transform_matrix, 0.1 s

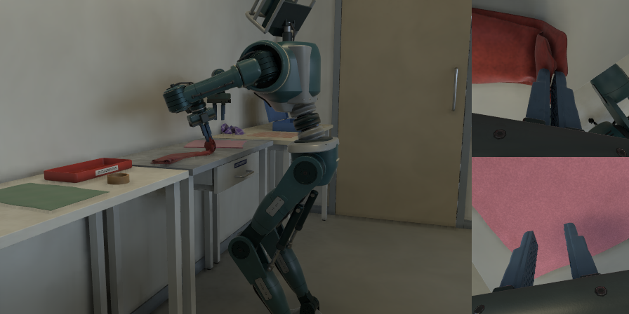R 463 -302 915, 0 1 -100, 100 0 0, 30. L 362 19 848, -22 -24 -95, -66 -68 32, 4. Base. Camera -451 1660 1048, 38 -91 -15, -92 -39 0
right matrix: 0.002 1.000 0.000 0.463 1.000 -0.002 0.006 -0.302 0.006 0.000 -1.000 0.915; gripper: 0.030
left matrix: 0.722 -0.657 -0.219 0.362 -0.692 -0.681 -0.239 0.019 0.008 0.325 -0.946 0.848; gripper: 0.004
base: 0.000 0.000 0.000

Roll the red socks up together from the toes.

right matrix: 0.002 1.000 -0.001 0.463 1.000 -0.002 0.005 -0.302 0.005 -0.001 -1.000 0.915
left matrix: 0.723 -0.589 -0.363 0.385 -0.691 -0.610 -0.388 0.042 0.007 0.531 -0.848 0.842; gripper: 0.000
